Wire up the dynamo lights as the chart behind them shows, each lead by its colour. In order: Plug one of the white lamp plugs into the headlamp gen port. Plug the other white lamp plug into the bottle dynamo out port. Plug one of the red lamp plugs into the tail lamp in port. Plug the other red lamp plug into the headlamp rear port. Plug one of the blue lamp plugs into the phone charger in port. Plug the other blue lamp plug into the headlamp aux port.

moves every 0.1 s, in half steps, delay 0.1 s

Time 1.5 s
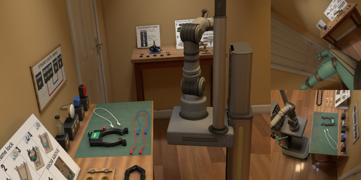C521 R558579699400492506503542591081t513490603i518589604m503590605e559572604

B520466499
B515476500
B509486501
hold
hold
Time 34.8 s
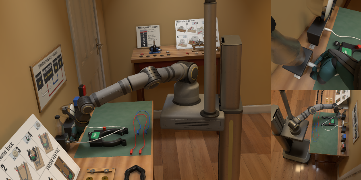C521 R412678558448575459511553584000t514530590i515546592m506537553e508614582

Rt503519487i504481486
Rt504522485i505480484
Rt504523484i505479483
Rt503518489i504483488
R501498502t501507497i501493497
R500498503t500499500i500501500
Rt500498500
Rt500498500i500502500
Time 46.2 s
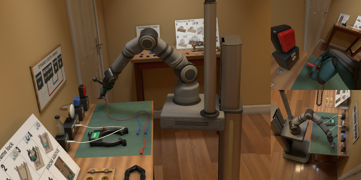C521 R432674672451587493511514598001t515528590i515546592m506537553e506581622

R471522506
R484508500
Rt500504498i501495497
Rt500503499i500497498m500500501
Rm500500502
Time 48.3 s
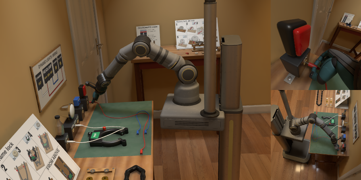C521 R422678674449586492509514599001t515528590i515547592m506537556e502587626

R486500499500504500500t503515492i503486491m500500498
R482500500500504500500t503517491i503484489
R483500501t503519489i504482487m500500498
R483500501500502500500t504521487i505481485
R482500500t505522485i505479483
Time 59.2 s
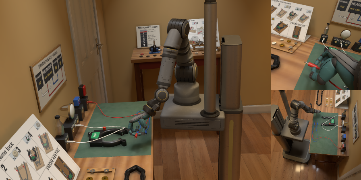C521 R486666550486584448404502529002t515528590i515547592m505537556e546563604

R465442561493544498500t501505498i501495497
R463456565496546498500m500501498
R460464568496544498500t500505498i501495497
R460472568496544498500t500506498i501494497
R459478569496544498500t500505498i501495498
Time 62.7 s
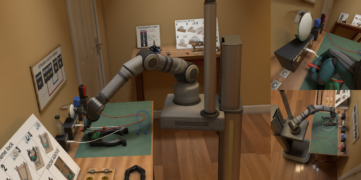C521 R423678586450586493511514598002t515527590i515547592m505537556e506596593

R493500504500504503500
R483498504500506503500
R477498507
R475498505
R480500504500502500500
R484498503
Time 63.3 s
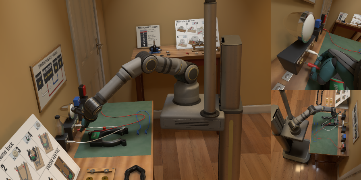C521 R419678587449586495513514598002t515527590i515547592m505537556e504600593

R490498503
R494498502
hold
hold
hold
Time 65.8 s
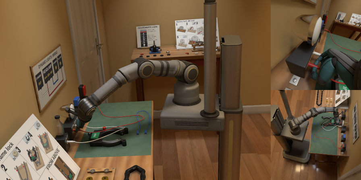C521 R414678587449586497517514598000t514529591i516546592m505537553e501605595

Rt504523483
hold
hold
Rt502513493i502488492
R501500504t501500500i500499500
Rt500499500i500501500
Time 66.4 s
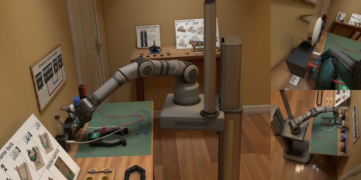C521 R414678587449586497517514598000t514529591i516546592m505537553e501605595

R500500503t500498500i499502500
Rt500498500i499503500
Rt500498500i499503500
Rt500493499i499508499m500499503
Rm500500505
Rt501497500m500500505
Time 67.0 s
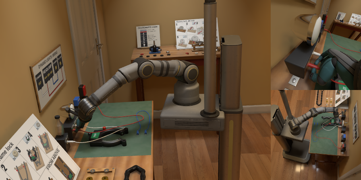C521 R414678587449586497517514598009t513523590i515552592m505537555e501606595

R501498502t501502500m500500505
R507486502m500500504
R518472503m500500504
R541444499508500504500
R563424497516502507500i500499500
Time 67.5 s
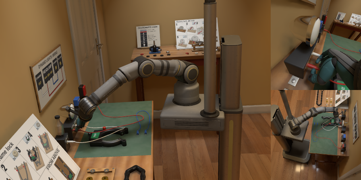C521 R416675587449586497517514598011t514523590i514556591m505537562e503600595

R574420495522502508500
R573434494521502509500
R559456495515502506500e545456483
R540474495511500504500
R521486498
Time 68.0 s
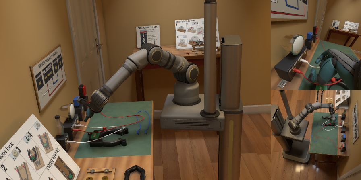C521 R430661586444582508517502599010t514524590i514555591m505537562e514587592

R508494501
hold
R500500503
hold
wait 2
B499503501
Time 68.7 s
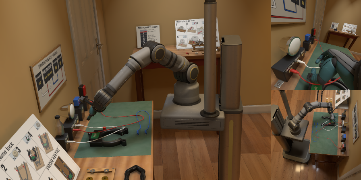C521 R431660586444582509517500599010t514524590i514555591m505537562e514586592

B497512505
B493525510
B488538516
B485548520
B482556524
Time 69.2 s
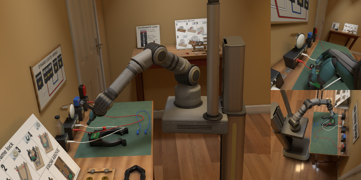C521 R434660566443582507513500599010t514524590i514555591m505537562e517586575

B481562526
B480564526
B480562526
B481558524
B484551521
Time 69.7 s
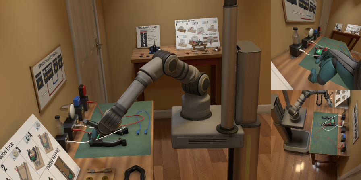C521 R443661521443582502504500600010t514524590i514555591m505537562e524586538

B488540517
B492528512
B496514506
hold
hold
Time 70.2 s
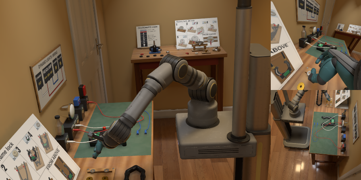C521 R448660504443582500500500600010t514524590i514555591m505537562e528586523

hold
hold
hold
hold
R503500513500496500500
R506502526500488500500
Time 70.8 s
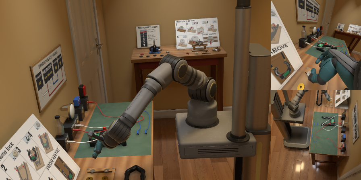C521 R447660504443582500500500600010t514524590i514555591m505537562e528586523

R510504549500476500500
R513506568500466500500
R516508578500460500500
R514510579500456500500
R513510578500456500500
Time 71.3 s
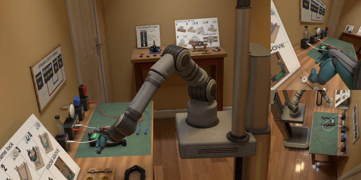C521 R450662515444582488479500598010t514524590i514555591m505537562e534575532

R510510578500456500500
R510508580500456500500
R510508583500456500500
R510508586500458500500
R512510589500458497500
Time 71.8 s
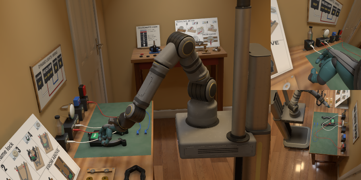C521 R452664532450581470448500585010t514524590i514555591m505537562e539567542

R513512593500458497500
R514512598500458497500
R517510601500458500500
R520508601500458500500
R527508603500458500500
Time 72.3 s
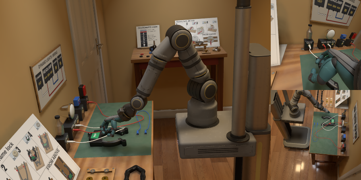C521 R455666552462582457425500566010t514524590i514555591m505537562e537564559

R536510608500456500500
R544512612500454500500
R553516610500454500500
R560518606499454498500
R568520600499454498500
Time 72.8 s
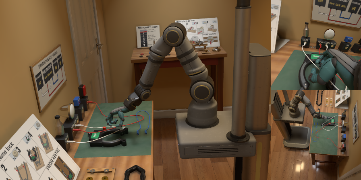C521 R464669575477582447408499538010t514524590i514555591m505537562e535566575

R574522592499454498500
R582526582500454497500
R582532567500460497500
R578536546502466499500
R562534524500478500500
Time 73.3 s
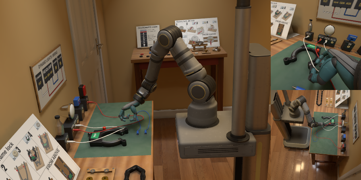C521 R479673592495582443400500509010t514524590i514555591m505537562e532571585

R542528504
R522518495
hold
hold
R500500500
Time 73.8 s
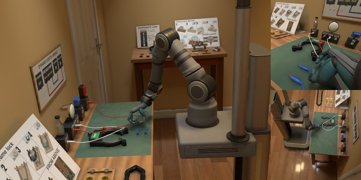C521 R488679594500582443400500500010t514524590i514555591m505537562e530574590

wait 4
R499500498
hold
hold
hold
R498506491503496500500
R496512483506494500500
R496522470510488499500
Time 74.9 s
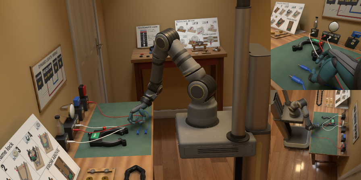C521 R488680594501582443400500499010t514524590i514555591m505537562e530574589

R494528465513486500500
R496534467513488500500
R498534476508492501500
R498528486
R500518494
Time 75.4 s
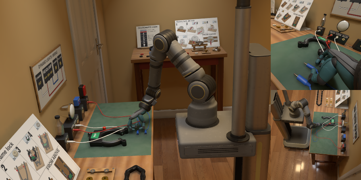C521 R488686587505587450400500491010t514524590i515555591m505537562e527576589

R499510498
Ri500501500
hold
Rt500500501
hold
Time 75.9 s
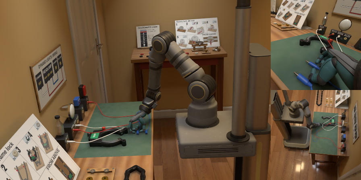C521 R488688587505587450400500490010t515524590i515555591m505537562e526577589

Rt500502501i500498501
Rt500504501i500496501
Ri500495500
Rt500504500i501495500
Ri501495500
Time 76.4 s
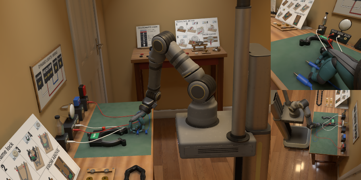C521 R488688587505587450400500490004t515527591i515551592m505537562e526576589

Ri500495500
Rt499497500i500499500
Rt499499499i500498499m500500499
Rt500502498i501497498m500500497
Rt500505497i501496497
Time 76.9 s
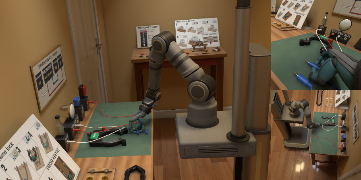C521 R488688587505587450400500490003t515527590i516548591m505537561e526577589

Rt500505498m500500497
R498488501t500504499i500497499m500500497
R495472504499502498500t500502500i500498500
R491448511499510498500m500500497
R484432519496522498500
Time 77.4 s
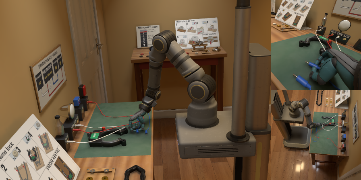C521 R487684587504586450400501492002t515528590i515547591m505537557e528574587

R478424529496534498500
R473426536495540497500
R468434540495544497500
R464442544493546498500
R461452546493546498500
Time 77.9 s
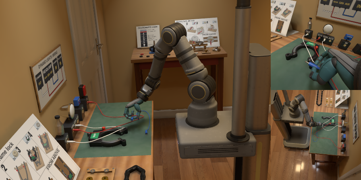C521 R481669595491585447402503521002t515528590i516547591m505537556e538566581

R460460549493546498500
R459468548496546498500
R457474549496548498500
R457480549496548498500
R457484549496548498500
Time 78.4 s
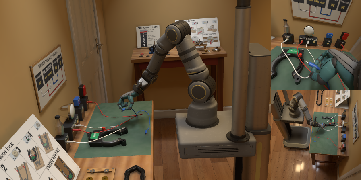C521 R471662605474583450416506554002t515528590i516547591m505537556e541564578

R457488549497546500500t501503499i501497498
R456492550499546498500t501504499i501496498m500500499
R456494550500546497500i501495498m500501498
R455496549499548496500t501505498
R453498547499548496500m500501498
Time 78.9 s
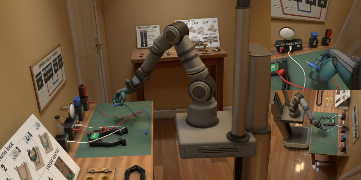C521 R461660616460582460440509579002t515528590i516547591m505538554e538565578

R452502548499548496500t501507497i501494497
R450506550500546494500
R449508551500546494500t501506498e471522524
R446510551500546494500e475526542
R443514550499546493500
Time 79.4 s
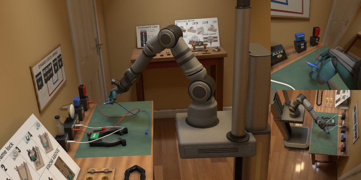C521 R450662627452584475471511595001t515528590i516547591m505538553e532569581

R442520549498548494500
R438530547496546493500
R432542544498544494500
R430554541498540494500
R429562531499526496500
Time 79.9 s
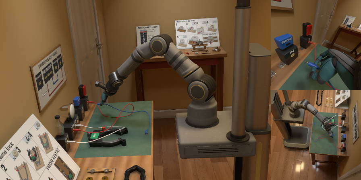C521 R436669638450586490505514599001t515528590i516547591m505538553e520582589

R433562523502514499500
R446548514
R462530508
R480512504
R490504501t501505498
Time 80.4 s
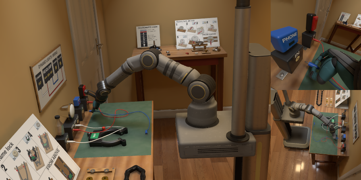C521 R426679641451587493511514598001t515528590i516547591m505538553e511596592

Rt501503499i500497498
Ri500497499m500499501
Rm500499502
Rt500503499
R497498500500498500500m500500502
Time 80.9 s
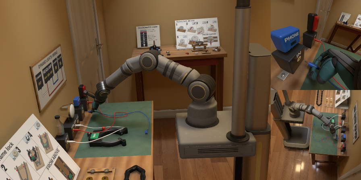C521 R425679641450587493511514598001t516528590i516547592m505537554e511596592

R488496502500494500500
R481494503498492501500
R477494504
R480496501
R483498501
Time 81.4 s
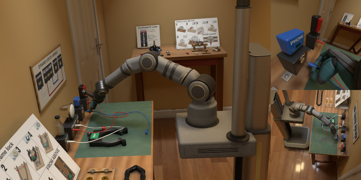C521 R422678641450586491507514599002t515528590i516547592m505537556e510599593

R486498502
hold
hold
hold
R497500500
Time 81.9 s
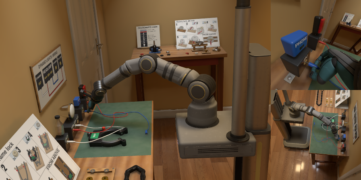C521 R420678641450586491507514599002t515528590i516547592m505537556e509600593

Rt501506498i501494497m500500501
R492500499t502509496i502491494m500499500
R489500499500502500500t502512494i502488492m500500499
R483500499500504500500t502514492i501486490m500500498
R481500495500504500500t503517491i500483488
R481500495t504518489i502482486m500501498
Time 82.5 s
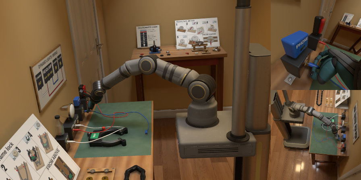C521 R418678641450586492509514599000t514529590i517547592m505537555e508603593

R482500497500502500500t505520488i504480485
R480500498t506522486i505479483
R480500498
hold
hold
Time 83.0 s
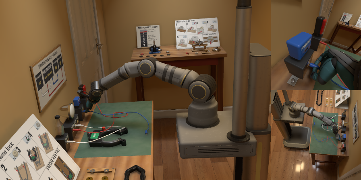C521 R416678641450586493510514598000t513529590i516546592m505538553e507606593

hold
R496500498
R502500499
R504500499
R506500500
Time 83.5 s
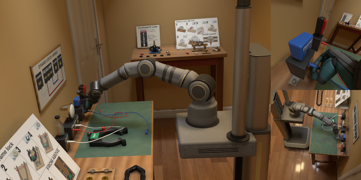C521 R416678641450586493510514598000t513529590i516546592m505538553e507605593

hold
Rt505519489i504482487m500500499
Rt504515492i503486490m500500498
Rt504513493i503488492
Rt504510495i502490494
Rm500500501
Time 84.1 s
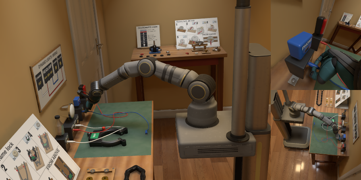C521 R417678641450586492510514598001t515529590i516546592m505538551e508604593

Rt504513493i503488492
Rt503516491i503486490
R503498500t504518489i504484488
Rt504520488i504482487
Rt504522486i505481484
Rt504523485i505480483
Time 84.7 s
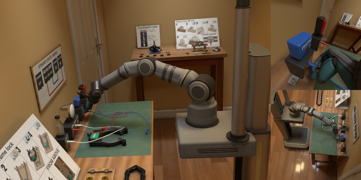C521 R417678641450586492510514598001t516529590i516546592m505538552e508604593

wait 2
R501500502t502512494i502488493
R500500503t500500499i500499500
Rt500499500i500501500
Rt500498500i499502500
Rt500498500i499502499
Rt500498500i499503500
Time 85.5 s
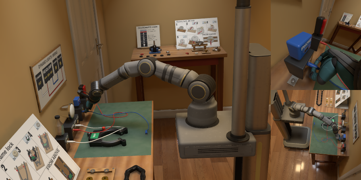C521 R417678641450586493510514598004t515526591i515548592m505538552e508604593

Rt500494500i499508499m500499504
Rt499494500i499507500m500500505
Rt499497500m500500505
R504492499t500501500m500500505
R513480500t500502500m500499504
